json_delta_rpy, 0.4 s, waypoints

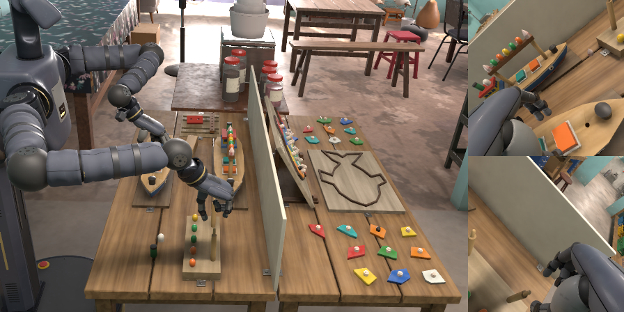R 577 -457 182, 0 0 -100, 98 18 -1, 24, tips 15 20 125, 15 74 125, 6 44 74, -10 40 66, -22 39 60. L 408 -28 127, 1 -1 -100, -100 8 -1, 51, tips 15 -14 124, 23 -80 126, 6 -80 125, -10 -40 62, -22 -40 56. Camera 467 -1463 914, 13 87 -48, 99 -11 6

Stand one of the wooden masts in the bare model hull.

{"right": {"position": {"x": -0.4, "y": 0.4, "z": -11.3}, "grip": 0.10, "thumb": {"thumb_x": 0.5, "thumb_y": 8.9, "thumb_z": -1.5}, "index": {"index_x": 0.5, "index_y": -9.2, "index_z": -1.5}, "middle": {"middle_x": 0.0, "middle_y": 0.0, "middle_z": -1.0}, "ring": {"ring_x": 0.0, "ring_y": 0.0, "ring_z": -0.4}, "little": {"little_x": 0.0, "little_y": 0.0, "little_z": 0.1}}, "left": {"position": {"x": 6.1, "y": 18.8, "z": 71.6}, "rotation": {"roll": 0.3, "pitch": -0.1, "yaw": 0.0}, "grip": 0.65, "thumb": {"thumb_x": 0.0, "thumb_y": 8.7, "thumb_z": 0.0}, "index": {"index_x": 0.0, "index_y": -8.5, "index_z": 0.0}, "middle": {"middle_x": 0.0, "middle_y": -8.0, "middle_z": 0.0}, "ring": {"ring_x": 0.0, "ring_y": 0.0, "ring_z": 4.1}, "little": {"little_x": 0.4, "little_y": 0.0, "little_z": 3.0}}}
